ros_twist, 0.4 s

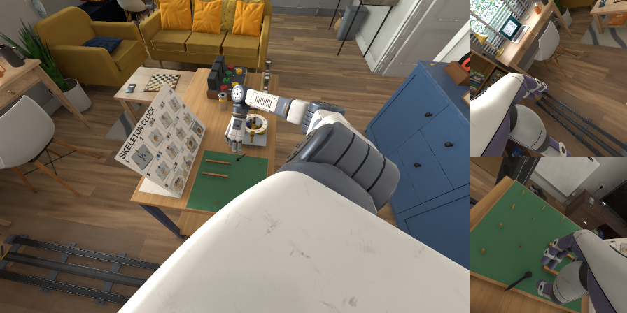R 393 -461 97, 0 0 -100, -39 92 0, 24, tips 15 27 124, 24 66 125, 7 66 126, -10 41 66, -21 39 59. L 539 151 493, 0 0 -100, -100 0 0, 96, tips 15 12 123, 21 -106 124, 4 -106 125, -13 -107 122, -28 -104 102. Base. Head -52 55. Camera 95 -57 737, 36 -45 -82, -78 -62 0

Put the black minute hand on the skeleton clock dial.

right_twist: {linear: {x: -0.005, y: 0.023, z: -0.079}, angular: {x: -0.01, y: 0.00, z: 0.71}}
right_gripper: {position: 0.023}
right_thumb: {thumb_x: 0.000, thumb_y: 0.000, thumb_z: 0.000}
right_index: {index_x: 0.000, index_y: 0.000, index_z: 0.000}
right_middle: {middle_x: 0.000, middle_y: 0.000, middle_z: 0.000}
right_ring: {ring_x: 0.000, ring_y: 0.000, ring_z: 0.000}
right_little: {little_x: 0.000, little_y: 0.000, little_z: 0.000}
left_twist: {linear: {x: 0.000, y: 0.000, z: 0.000}, angular: {x: 0.00, y: 0.00, z: 0.00}}
left_gripper: {position: 0.096}
left_thumb: {thumb_x: 0.000, thumb_y: 0.000, thumb_z: 0.000}
left_index: {index_x: 0.000, index_y: 0.000, index_z: 0.000}
left_middle: {middle_x: 0.000, middle_y: 0.000, middle_z: 0.000}
left_ring: {ring_x: 0.000, ring_y: 0.000, ring_z: 0.000}
left_little: {little_x: 0.000, little_y: 0.000, little_z: 0.000}
cmd_vel: {linear: {x: 0.000, y: 0.000}, angular: {z: 0.000}}
head: {pan: 0.00, tilt: 0.00}
